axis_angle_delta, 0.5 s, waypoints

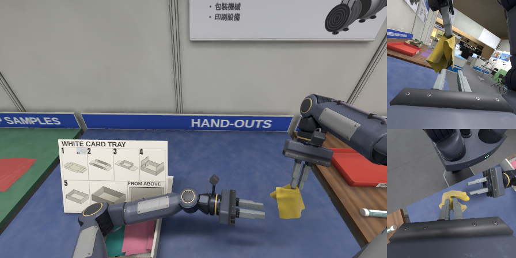R 377 -302 1069, -50 21 -84, 38 93 0, 8. L 349 -206 975, -20 -98 8, -92 22 32, 27. Base. Camera 57 -3 1513, 80 0 -60, 0 -100 0

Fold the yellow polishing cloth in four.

right position: 0.1 0.1 0.1; gripper: 0.5
left position: 0.0 0.1 -0.1; rotation: 0.43 0.83 -0.35 0.1
base: 0.0 0.0 0.0
